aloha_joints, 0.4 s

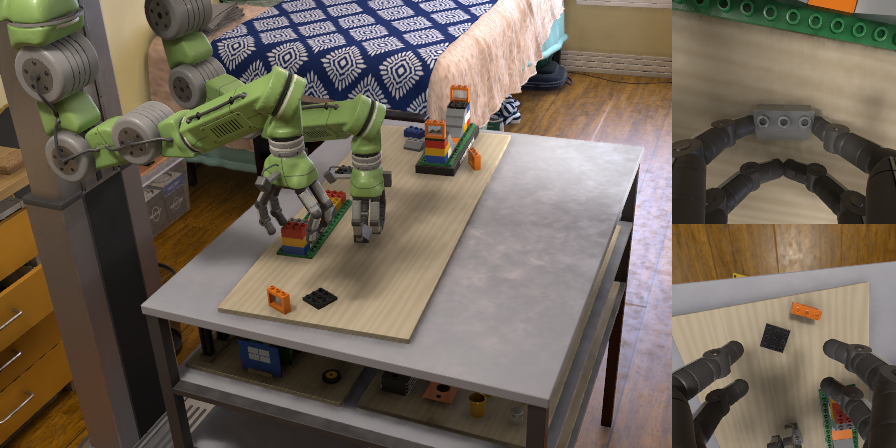R joints -1 4 92 20 114 155 -61, 550 -187 181, 0 0 -100, -100 7 0, 66, tips 19 -41 147, 18 41 147, -18 40 146, -18 -41 146. L joints -13 9 54 42 49 -133 -15, 568 89 33, 0 0 -100, -23 97 0, 41, tips 19 28 147, 18 -29 147, -18 -6 139, -18 6 139. Torso joints 762. Base. Camera 1242 -1357 923, -41 78 -48, 90 43 -7
[-0.219, 0.163, 0.944, 0.734, 0.860, -2.329, -0.260, 0.33, 0.019, 0.028, 0.147, 0.018, -0.029, 0.147, -0.018, -0.006, 0.139, -0.018, 0.006, 0.139, -0.022, 0.070, 1.606, 0.343, 1.991, 2.704, -1.060, 0.52, 0.019, -0.041, 0.147, 0.018, 0.041, 0.147, -0.018, 0.040, 0.146, -0.018, -0.041, 0.146, 0.762, 0.000, 0.000, 0.000]

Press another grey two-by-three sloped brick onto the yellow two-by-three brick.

[-0.219, 0.161, 0.945, 0.735, 0.860, -2.329, -0.259, 0.20, 0.018, -0.012, 0.127, 0.018, 0.025, 0.115, -0.018, 0.020, 0.124, -0.018, -0.020, 0.124, -0.023, 0.069, 1.607, 0.343, 1.991, 2.704, -1.060, 0.52, 0.019, -0.041, 0.147, 0.018, 0.040, 0.147, -0.018, 0.041, 0.146, -0.018, -0.040, 0.147, 0.762, 0.000, 0.000, 0.000]
